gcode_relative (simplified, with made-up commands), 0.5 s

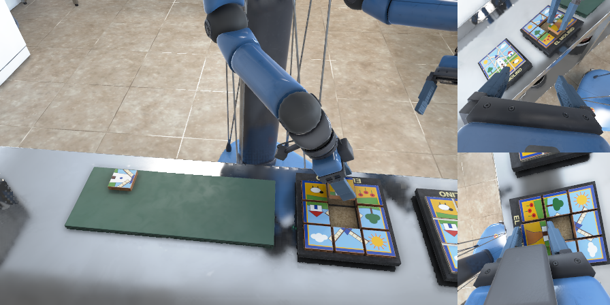R 512 -35 61, 20 51 -83, 93 -37 0, 54. L 453 212 154, 50 -57 -66, -87 -33 -37, 94. Base. Camera 890 -389 642, -67 17 -73, 26 97 -1

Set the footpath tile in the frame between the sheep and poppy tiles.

T1 G91 G1 X0.8 Y2.9 Z-2.7 A0.0 B0.2 C0.6 S47.2
